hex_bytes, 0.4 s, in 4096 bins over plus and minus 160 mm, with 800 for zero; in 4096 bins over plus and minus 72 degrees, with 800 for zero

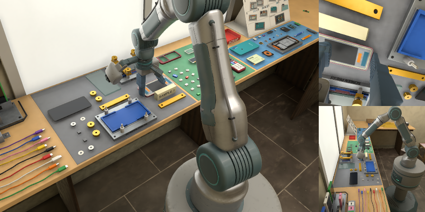R -20 744 876, 0 100 0, -79 0 -62, 90. Base. Camera 760, 4 68 73, 100 -6 0

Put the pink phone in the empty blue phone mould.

8187B96917EB80672B1CE800800800
